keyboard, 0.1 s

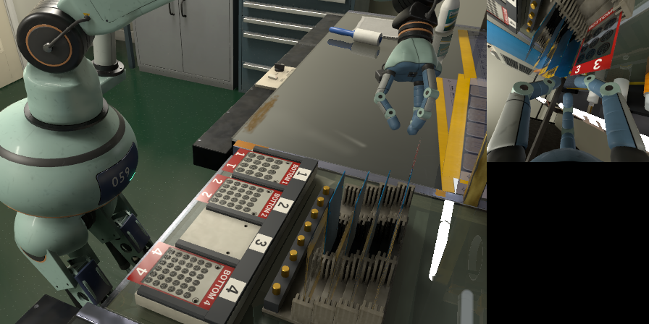R 290 398 702, -14 70 -70, 98 -1 -20, 26, tips 0 -21 146, 18 11 147, -18 10 147. Base. Camera 1428, 0 57 82, 100 -1 0

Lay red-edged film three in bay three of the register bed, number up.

> d6 f2 s4 i1 e2 l2
